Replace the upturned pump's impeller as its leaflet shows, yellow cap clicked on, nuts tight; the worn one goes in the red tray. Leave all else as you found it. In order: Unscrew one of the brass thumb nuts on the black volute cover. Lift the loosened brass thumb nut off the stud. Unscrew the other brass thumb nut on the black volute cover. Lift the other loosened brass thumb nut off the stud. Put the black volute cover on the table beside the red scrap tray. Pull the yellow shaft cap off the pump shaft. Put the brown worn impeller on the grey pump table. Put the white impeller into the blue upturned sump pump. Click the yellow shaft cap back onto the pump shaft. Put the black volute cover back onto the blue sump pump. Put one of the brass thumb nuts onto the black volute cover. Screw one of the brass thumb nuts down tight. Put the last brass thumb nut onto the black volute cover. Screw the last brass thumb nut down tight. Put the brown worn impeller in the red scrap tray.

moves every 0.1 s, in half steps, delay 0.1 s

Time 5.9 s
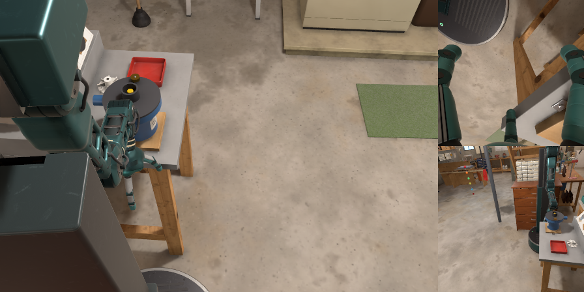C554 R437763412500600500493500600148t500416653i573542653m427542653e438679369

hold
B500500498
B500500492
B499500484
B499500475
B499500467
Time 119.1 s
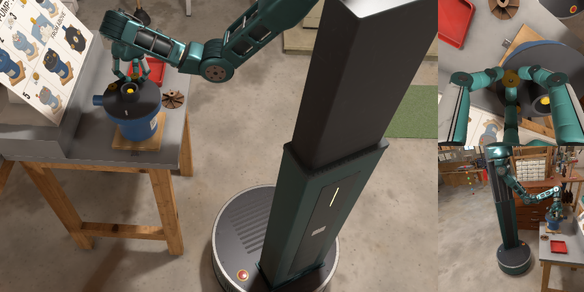C554 R437716475499600500498500400026t500479652i518511652m482510653e499680450

Rt500494500i505503500m494503500
Rt500491500i508504500m492505500
Rt500494500
Rt500497500m497502500
hold
hold
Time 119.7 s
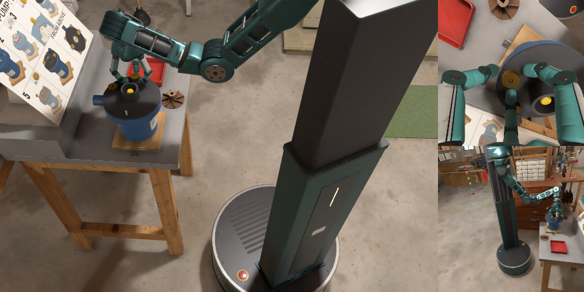C554 R437716475499600500498500400043t500470652i526515652m474515653e499680450

R502496500
R502490500
R500486502
R500484502t500497500i502501500m497501500
R500484500t500491500i507504500m493504500
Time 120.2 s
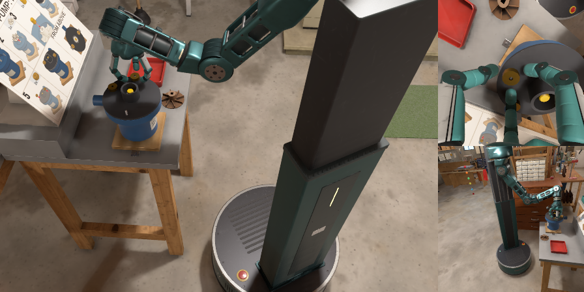C554 R437714475499600500498500400044t500470652i526515653m474515653e499679450

R500484498t500486500i512507500m488507500
R500484498500498500500t500484500i514508500m485508500
R501486496t500483500i515509500m484509500
R499490492500496498500t500483500i516509500m484509500
R500492486t500483500i516509500m484509500
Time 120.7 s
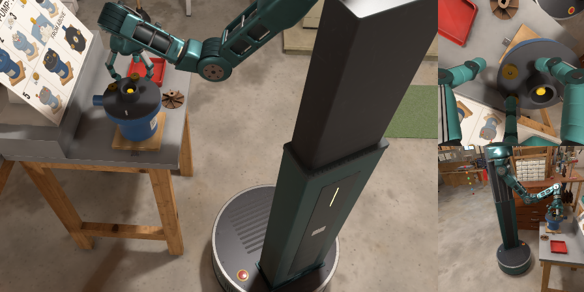C554 R437710474499600500499500400086t500448652i544525653m456526653e498679450

R501494482498494500500t500487500i513507499m488507499
R501494478500492500500t500492500
R503496478500492500500
R503498480500494500500
R503502480500494500500i501500500
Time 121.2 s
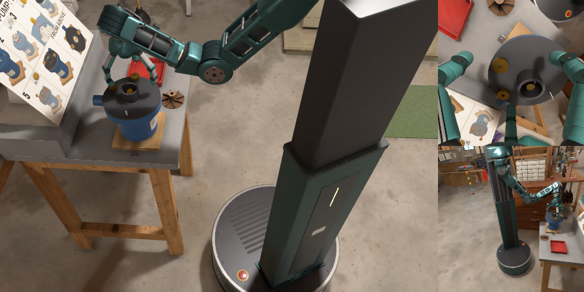C554 R438709469500600500505500400119t500432653i559534652m442534652e498679448

R503502482500494500500
R502504486
R502506488500496500500
R501510492500496500500
R501510496
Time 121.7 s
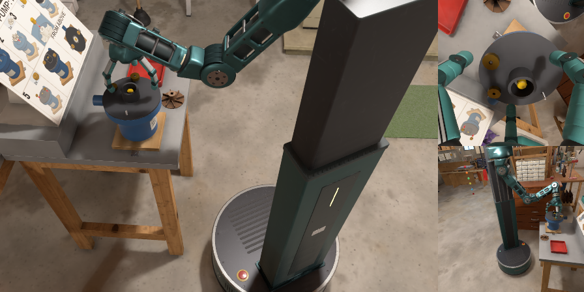C554 R438710465500600500510500400120t500432653i559534652m441534652e500680446

R500512498
R500514498
R500516500
R500514500
R500512500
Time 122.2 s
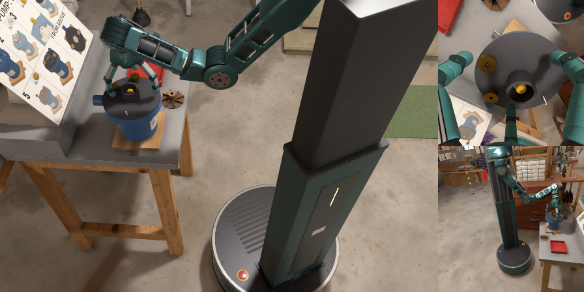C554 R438714464500600500510500401120t500432653i559534652m441534652e501681445

R500510500
R500508500
hold
R500502500
hold
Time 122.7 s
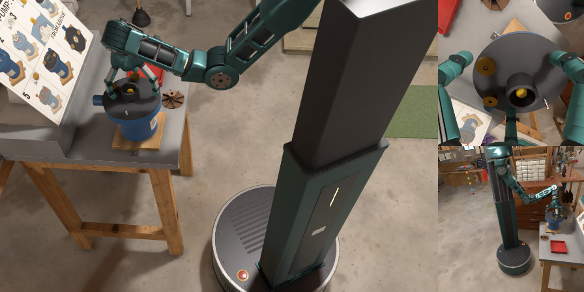C554 R438716464500600500510500401120t500432653i559534652m441534652e502682445

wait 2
R484500485
R474500474498498500500
R495500483
R525500496
R543500497
